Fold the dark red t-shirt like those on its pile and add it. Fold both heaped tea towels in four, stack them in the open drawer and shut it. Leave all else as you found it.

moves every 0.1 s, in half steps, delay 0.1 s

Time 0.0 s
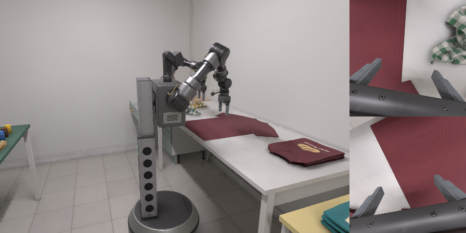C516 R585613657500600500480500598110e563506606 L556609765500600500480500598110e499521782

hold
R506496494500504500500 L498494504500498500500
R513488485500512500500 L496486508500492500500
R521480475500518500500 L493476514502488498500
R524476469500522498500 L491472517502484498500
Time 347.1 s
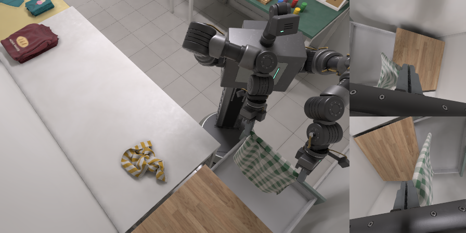C561 R562724348494589455575534557002e512653407 L603724300494589455426466442003e651662378

hold
hold
R492490478498500499500e502492511 L492490478498500499500
R484478454497498497500e500490513 L486478455497498497500
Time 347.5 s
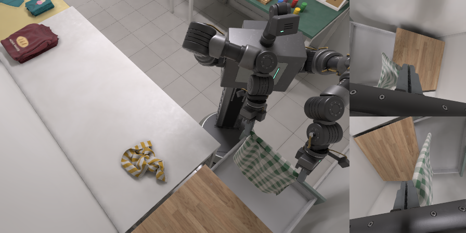C561 R562724346494589455575534557002e512653407 L603723299494589455426466442003e649663377

R476472441497498497500e496496507 L481474439495498496500e424536483
R473476442497498497500 L480474440495498496500e422544482
R481486462496498499500 L487486462e448534487
L497492484
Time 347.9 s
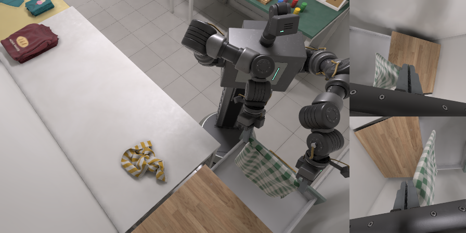C561 R557719336497588453575533558002e511653408 L599719288497588453426467442003e635670375

R504496501
L507498504498500499500
L503498503
hold
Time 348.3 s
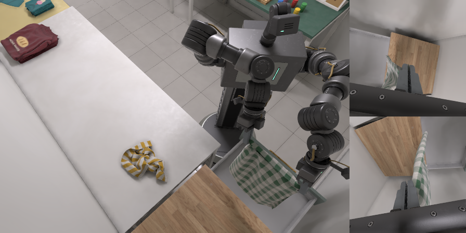C561 R558718336497588452574534558002e511653408 L600718289497588452426466442003e635670375

hold
hold
R499500502 L502502501
R501504503e498508499 L504506501e500508500
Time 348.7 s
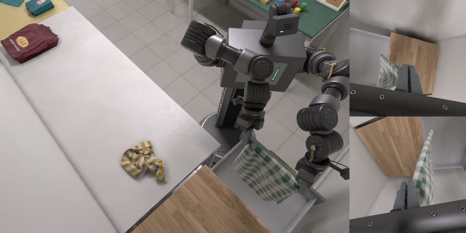C561 R557719336497588452574534558002e511653408 L599719288497588453425466442003e635670375

R501514503e498516499 L502514501e500518500
R500528500e500528500 L500526500e498528499
R498538499e499536502 L499538497e500538500
R498546499e500544500 L501548498e503544499
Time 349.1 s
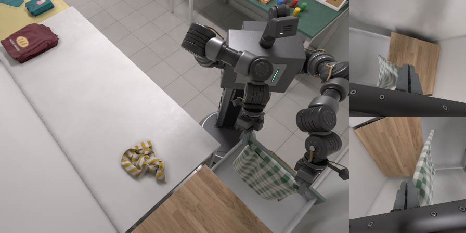C561 R558724336497588452574534558002e511658407 L599724289497588453426466442003e635675374

R499552502e497548497 L502554501e505546497
R501552503e497548497 L502552501e505546497
R501552503e499548497 L502550501e503546499
R500546500e500546500 L500546500e500546500
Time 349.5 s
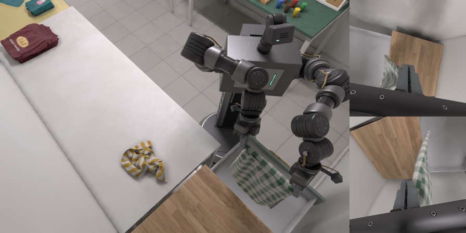C561 R558733336497588452574534558002e511665407 L599733288497588453426466442003e636682374

R497544501e500546500 L500546500e500546500
R499544502e499546502 L500546500e500546500
R499544502e499546502 L502544501e500546500
R500544500e500544500 L502544501e500546500
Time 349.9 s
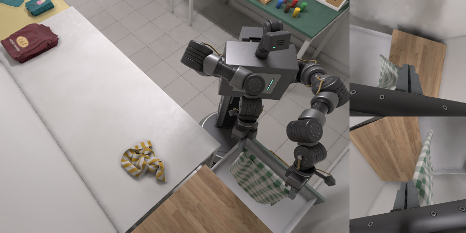C561 R558744336497588452574534558002e511677407 L599743289497588453425466442003e636694374

R500542500e499544502 L502542501e500544500
R500544500e500544500 L500546500e500546500
R499542502e499544502 L500544500e497546501
R499544502e499546502 L500546500e498546499
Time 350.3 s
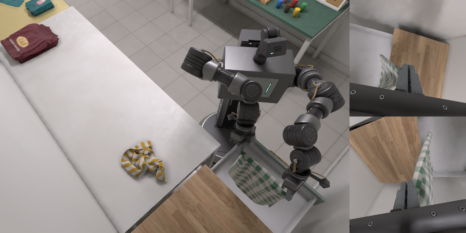C561 R558751336497588452574534558002e511683407 L599751289497588453426466442003e636700374

R499544502e499546502 L500544500e500546500
R499546502e500546500 L500546500e500546500
R500546500e500546500 L501544498e500546500
R500546500e500544500 L500546500e500544500
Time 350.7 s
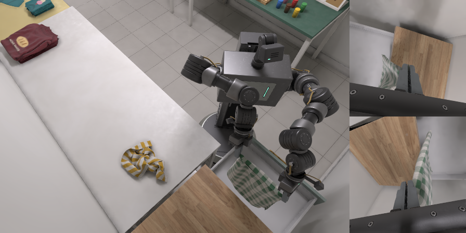C561 R558762336497588452574534558002e511695407 L599761288497588453426466442003e636712374

R500544500e500544500 L502544501e500544500
R501542503e499544502 L502544501e500544500
R501542503e499544502 L502542501e497544501
R499544502e499546502 L500544500e498546499
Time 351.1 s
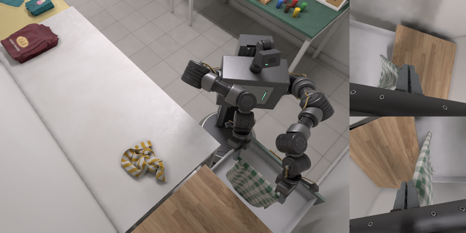C561 R558769336497588452574534558002e511701407 L599769288497588453426466442003e636718374

R500542500e499544502 L500542500e497546501
R500534500e503542505 L501536498e493544502
R499524502e503532505 L501524498e492534504
R499512502e501518504 L502512501e495520503
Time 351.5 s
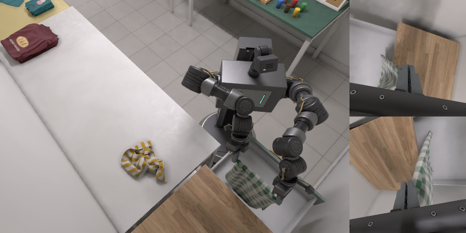C561 R558778336497588452574534558002e511712407 L599778288497588453426466442003e635729374

R499504502
hold
L500502500
hold
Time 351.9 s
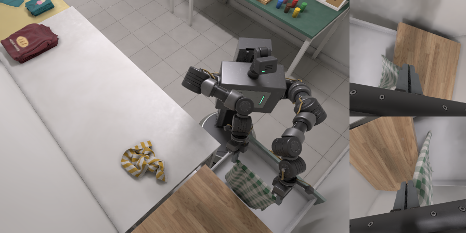C561 R558778336497588452574534558002e511712408 L599778289497588453426466442003e635730375

hold
hold
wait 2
R506512506503500499500 L507512504503500499500
R513524511506500500500 L514524509504500499500
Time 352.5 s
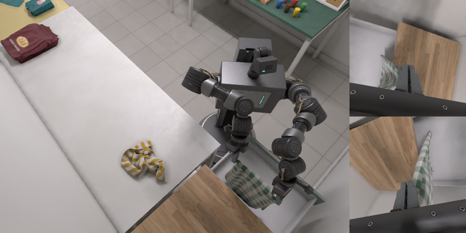C561 R558778336497588452574534558002e511713407 L599778289497588453426466442003e635730374

R520532517508500501500 L521532513506500500500
R523530518506500500500 L525532515506500500500
R528526524507500498500 L529526520506500500500
R528520529507502498500 L529520527506500500500
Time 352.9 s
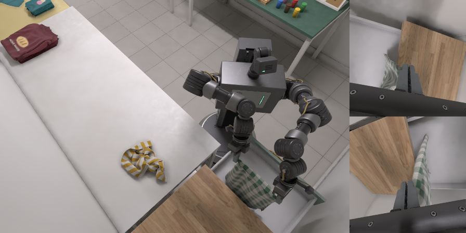C561 R562784339497590456574531559002e513714404 L603784291497590456425469441003e643729373

R533516534506500500500 L535514533506500500500
R538514536506500500500 L540514537507500498500
R540512537506500500500 L545512536505500497500
R540512537506500500500e527494501 L541512535505500497500
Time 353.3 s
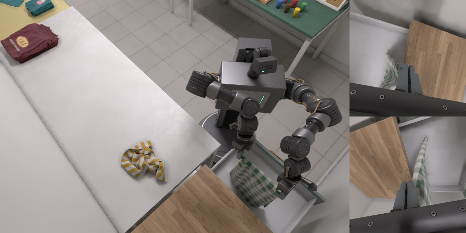C561 R569787345498592460575528560002e518714403 L610787298498592460425472440003e654726373

R537514536507500498500e525494502 L539512534507500498500
R535512533507500498500 L537514534507500498500
R533514532508500496500 L536514531507500498500
R532512530508500496500 L533512528508500496500
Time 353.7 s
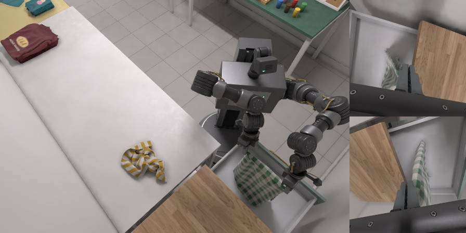C561 R576790352498593464575525561002e522713403 L618790304498593464425475439003e664725374

R529512527508500496500 L529510527508500496500
R524510523 L526508523506500496500
R514506515503500499500 L518506517
hold
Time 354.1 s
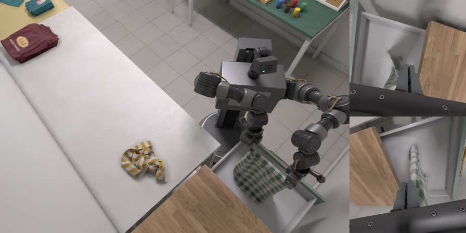C561 R582792357500595468575521562002e525714402 L623792309500595468424479438003e668724375

hold
hold
hold
hold
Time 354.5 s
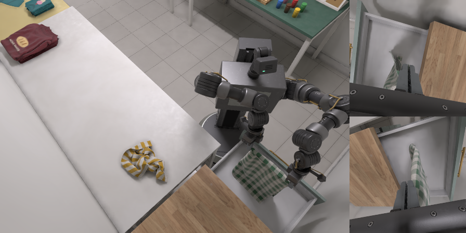C561 R582792357500595468575521563002e525714402 L624792309501595468424480438003e668724375

hold
hold
hold
hold
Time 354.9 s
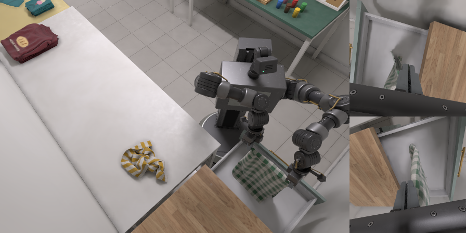C561 R582792357500595468575521563002e525714402 L624792309501595468424479438003e668724375

hold
hold
hold
hold
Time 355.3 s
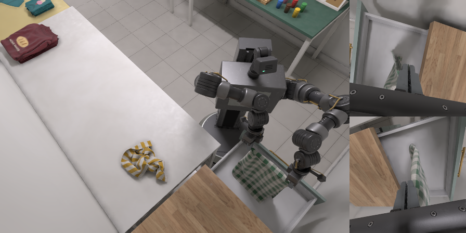C561 R582792357500595468575521563002e525714402 L624792309501595468424479438003e668724375

hold
hold
hold
R497486497 L495488496
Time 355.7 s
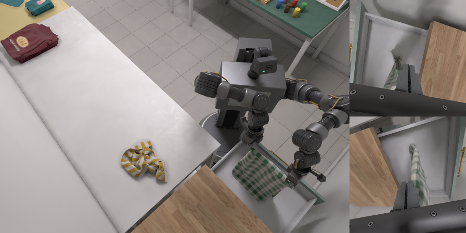C561 R582792357500595468575521563002e525714402 L624792309501595468424479438003e668724375

R492474493 L492476491
R487466489 L487468489
R484466490498500499500 L485468489498500499500
R483470488 L484472486496500501500
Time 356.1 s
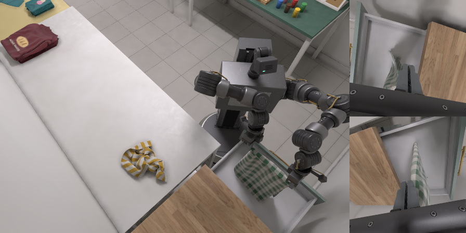C561 R581788356500595468575521563002e524713404 L623789308500595468424479438003e665724376

R482476485496500501500 L482478483
R479484480 L481484481496500501500
R476488477496500501500 L478490478496500501500
R470492475496500501500 L473494474494500500500
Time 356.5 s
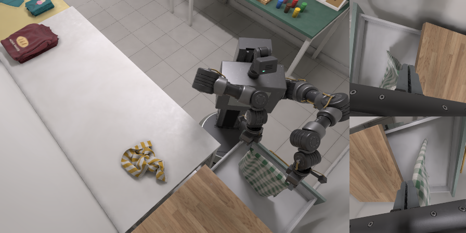C561 R577783352500594466575522562002e521712406 L618784305500594466425477438003e658723376

R469494473493500502500 L468496470494500500500
R466496470491500501500e481498506 L464494469492500499500
R462496468491502501500 L463496466491500501500
R458494467491502501500 L462496464491500501500
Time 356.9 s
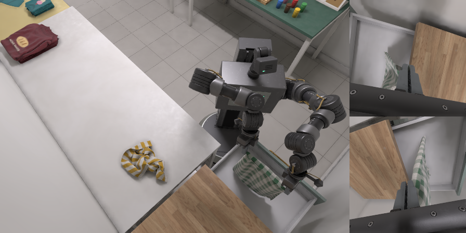C561 R570782346500592462575526561002e517712406 L612783299500592462425475439003e650725374

R457496464491500501500 L460498463491500501500
R458498463491500501500 L458498463491500501500
R458502463493500502500 L458500463491500501500
R456506462493502502500 L456506460491500501500
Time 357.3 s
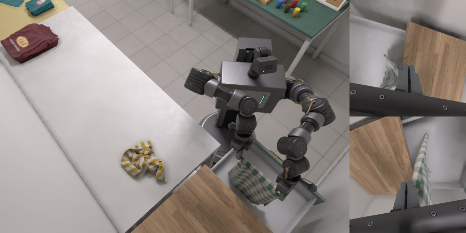C561 R563782340499590457575529560002e513713406 L605782293499590457425471440003e642729373

R456510462493502502500 L458512461493500502500
R466520470 L467520468495500503500
R480528483497500501500 L481528481496500501500
R497540497 L499540496
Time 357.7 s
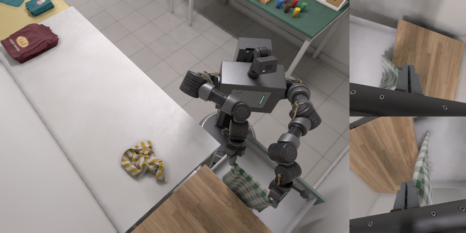C561 R554785333498588453575532558002e508716403 L596785285497589454426467442003e630737371

R509546510e501512485 L513546506
R520540517502500501500e510506491 L520540515502502501500
R525530525504500501500 L526530523e555484493
R533520532506500500500 L534518530506500500500e554478501
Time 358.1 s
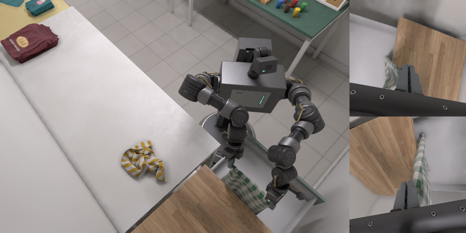C561 R556792334497588453575533558002e508718401 L597793286497588453425467442003e637737369

R540516539509500499500 L542514537509500499500
R542514539509500499500 L544510538511500499500
R540512537509500499500 L544510538509500499500
R538510536509500499500 L541510535509500499500
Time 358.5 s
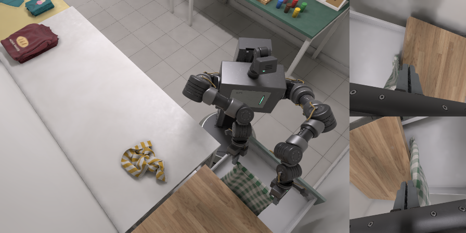C561 R564796341498591458575529560002e514718400 L605796293497591458425470441003e650732369

R537510536509500499500 L539510534507500498500
R535508533506500500500 L537508534507500498500
R534508530504500499500 L535508533
R532506530505500497500 L536506531505498497500
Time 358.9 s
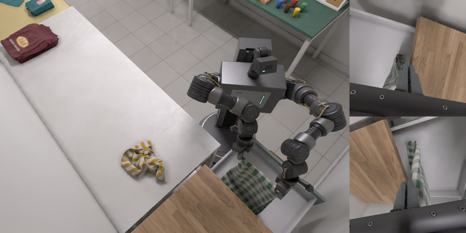C561 R571798347498593463575526561002e519717399 L613799299498593462425474439003e659730370

R530506529507500498500 L534506530505498497500
R530506529 L530504529507500498500
R529506527504500499500 L529504527
R527504526 L531504527504500499500
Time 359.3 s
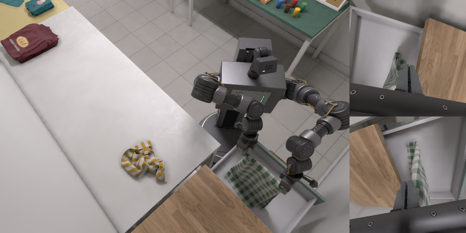C561 R577799353499594466575523562002e523717398 L619800305499594466425477438003e666729371

R527504526505500497500e518494504 L529504527
R523502525 L526504523503500497500
R520502522 L523502520503500497500
R513502513503500499500 L515500513
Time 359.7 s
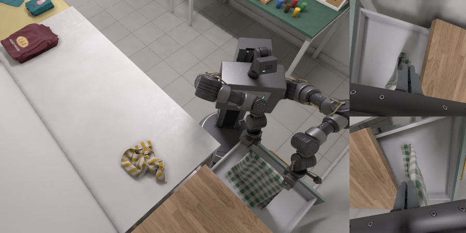C561 R583800358500595468575521563002e526716399 L624801310500595467425479438003e672728372

hold
hold
hold
R499500502 L500500500
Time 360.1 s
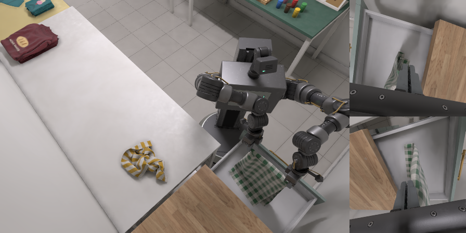C561 R584800358500595469575520563002e527716399 L626801311500595468425479437003e673728372

hold
hold
hold
hold
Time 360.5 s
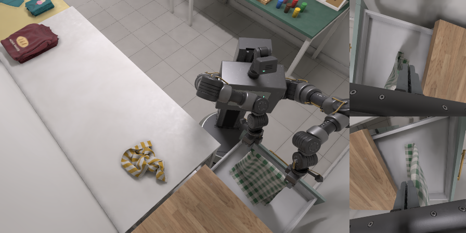C561 R584800359500595469575520563002e527716399 L626801311500595468425479438003e673728372

hold
hold
hold
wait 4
R508506509500498500500 L508506507501502498500
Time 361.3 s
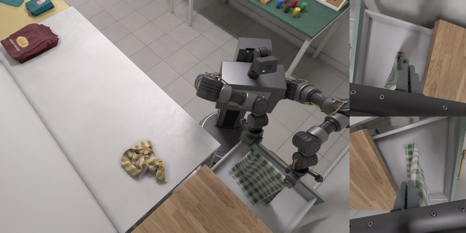C561 R584800359501595469575520563002e527716399 L626801311500595468425479438003e673728372

R516514516502496501500 L516514514503504497500
R525520521504494501500 L525520519503506497500
R526522522504494501500 L529522520503506497500
R528524524504494501500 L528524522503506497500
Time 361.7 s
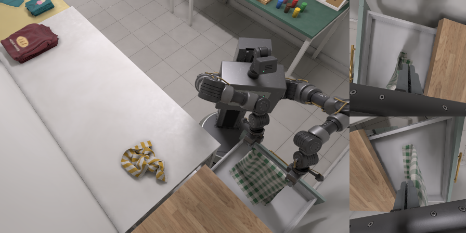C561 R587803361501595470573520565002e529717398 L629804314501595469423481439003e676729372

R527526526504494499500 L528526524506504496500e525502506
R528528529504494499500 L529528527506504496500
R528530530504494499500 L531528527506504496500
R530530529504496499500 L533530528505504497500
